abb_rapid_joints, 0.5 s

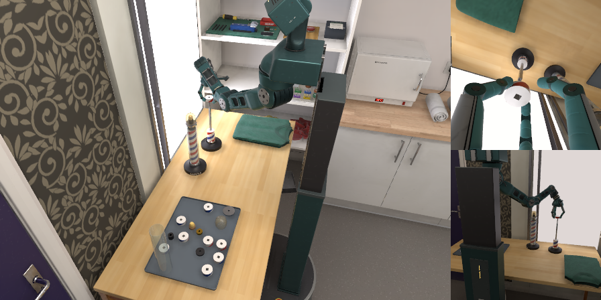R joints 39 52 64 -34 -93 -129, 486 -412 346, -1 0 -100, 17 99 0, 50, tips 0 -34 153, 27 16 152, -30 17 153. Torso joints 789. Base. Camera -56 1059 1271, 23 -73 -64, -96 -29 -1
MoveAbsJ [39.2,52.3,63.8,-34.2,-93.4,-128.9], vmax, fine, tool0;
g_MoveTo 50.5;
Set_thumb [0.0,-34.3,152.9];
Set_index [27.3,15.8,152.3];
Set_middle [-30.1,17.4,152.8];
Set_torso [788.9];
Set_base [0.0,0.0,0.0];

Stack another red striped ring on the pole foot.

MoveAbsJ [39.2,49.9,58.8,-34.2,-87.2,-124.7], vmax, fine, tool0;
g_MoveTo 48.8;
Set_thumb [0.0,-33.2,152.7];
Set_index [27.2,15.6,152.3];
Set_middle [-28.6,16.1,152.4];
Set_base [0.1,0.0,0.0];
